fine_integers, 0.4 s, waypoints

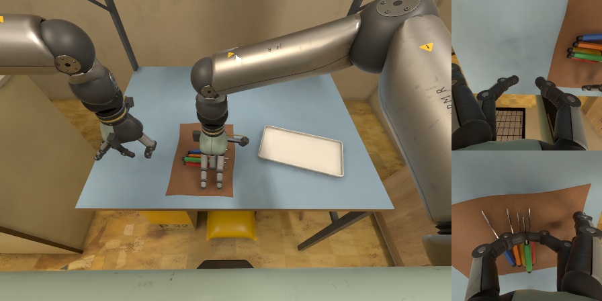R 469 31 20, -8 1 -100, -99 10 8, 0, tips 0 -10 129, 23 82 143, 0 5 131, -23 89 140. L 450 242 101, 0 -1 -100, -4 -100 1, 28, tips 0 24 145, 23 -103 129, 0 -22 147, -23 -103 129. Base. Camera 127 1 577, 57 -1 -82, -1 -100 0
46917,3056,2045,20658,-22960,-873,0,0,-959,12898,2303,8196,14338,0,491,13069,-2303,8896,14008,45036,24210,10062,31286,-700,-48,2786,0,2393,14485,2303,-10293,12886,0,-2163,14659,-2303,-10293,12886,0,0,0

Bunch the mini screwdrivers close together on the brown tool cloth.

46934,3044,1787,20829,-22810,-775,0,0,-715,12736,2303,8189,14344,0,37,12799,-2303,9102,13931,45007,24183,10049,31294,-700,-160,2847,0,2413,14496,2303,-10217,12909,0,-2199,14580,-2303,-10217,12909,49,59,-4
